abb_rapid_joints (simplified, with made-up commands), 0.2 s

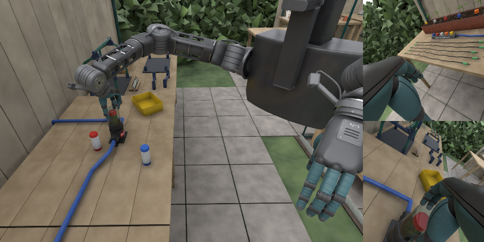R joints 114 56 -123 78 92 -116 158, 498 -510 142, 0 -1 -100, -80 -60 1, 63, tips 15 8 124, 24 86 125, 6 86 126, -10 40 66. L joints 94 64 -65 134 69 -99 80, 448 215 283, 11 -7 -99, -97 -24 -9, 96, tips 15 12 123, 21 -106 124, 4 -106 125, -13 -107 122. Torso joints 244. Camera 801 243 614, -56 -60 -57, -73 69 -1
T_ROB_R: MoveAbsJ [114.4,56.2,-123.4,78.0,92.0,-115.7,157.8], v10, fine, tool0;
T_ROB_R: g_MoveTo 63.3;
T_ROB_R: Set_thumb [15.0,7.7,124.3];
T_ROB_R: Set_index [24.1,86.0,125.4];
T_ROB_R: Set_middle [6.5,86.1,125.6];
T_ROB_R: Set_ring [-10.0,40.5,65.9];
T_ROB_L: MoveAbsJ [93.8,63.6,-64.7,134.1,69.4,-98.9,79.6], v10, fine, tool0;
T_ROB_L: g_MoveTo 96.0;
T_ROB_L: Set_thumb [15.1,12.0,123.1];
T_ROB_L: Set_index [21.1,-105.6,124.2];
T_ROB_L: Set_middle [4.0,-106.2,125.3];
T_ROB_L: Set_ring [-12.5,-106.9,121.5];
Set_torso [243.5];

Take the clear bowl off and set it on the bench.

T_ROB_R: MoveAbsJ [114.4,56.2,-123.3,78.3,91.9,-115.6,157.6], v10, fine, tool0;
T_ROB_R: g_MoveTo 41.2;
T_ROB_R: Set_thumb [15.0,19.8,124.3];
T_ROB_R: Set_index [24.1,73.7,125.4];
T_ROB_R: Set_middle [6.5,73.9,125.6];
T_ROB_R: Set_ring [-10.0,40.5,66.0];
